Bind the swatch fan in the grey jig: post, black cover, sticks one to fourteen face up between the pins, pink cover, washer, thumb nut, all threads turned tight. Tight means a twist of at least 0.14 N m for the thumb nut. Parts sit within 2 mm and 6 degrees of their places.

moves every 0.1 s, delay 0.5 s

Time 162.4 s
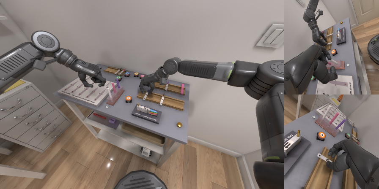C545 R508601356497600501407496537017t515531625i524563625m506563625r490540566l479539559e595540303 L445578339506600500400506494013t517473606i518433607m507457574r491460566l479461559e384551276 E492538

R500511499
R500507499
R500504499t500504499i500498500m500498500
R500502499t500507499i500496500m500496500
Rt500506500i500496500m500496500
Rt500502500i500495500m500496500
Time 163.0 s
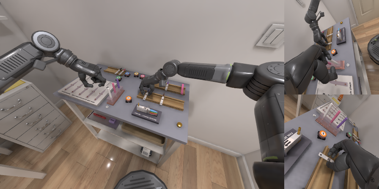C545 R508605356497600501407496537017t515531625i524563625m506563625r490540566l479539559e595542303 L445578340506600500400506494013t517473606i518433607m507457574r491460566l479461559e384551276 E492538

Rt501502499i499499499m500499499r500500499
Rm500500499r500500498l500500499
R500498499r500500497l500500498
R500494499
R500489499
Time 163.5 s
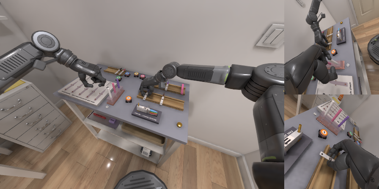C545 R508607356497600501407496537011t514534625i524560626m506560625r490540566l479539559e594543303 L445578340506600500400506494013t517473606i518433607m507457574r491460566l479461559e384551276 E492538

R500484499e499491499
R501481499500501499500
R500482496500505498500
R499485491501510497500
R498483485502519495500
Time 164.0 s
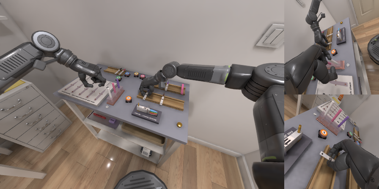C545 R508605356497600501407496537011t515534624i523560625m507560625r490540563l479539557e594543303 L445578340506600500400506494013t517473606i518433607m507457574r491460566l479461559e384551276 E492538

R498478481502526493500
R497474478502531492500
R497474477501533491500e475450489
R497477478500534491500e469455491
R498482479498533491500t499502499i500499500r500500499l500501499e465462493
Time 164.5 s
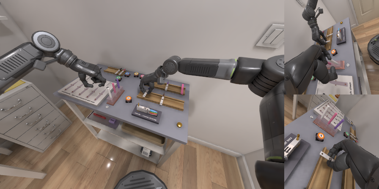C545 R508599354500600502410499544011t515534624i523560625m507560625r490540563l479539557e594537302 L445578340506600500400506494013t517473606i518433607m507457574r491460566l479461559e384551276 E492538

R498489479497533491500e463470496
R498495478497532491500e460476497
R498499478496532492500e460482499
R498500479495532493500e462486499
R499499479494532493500
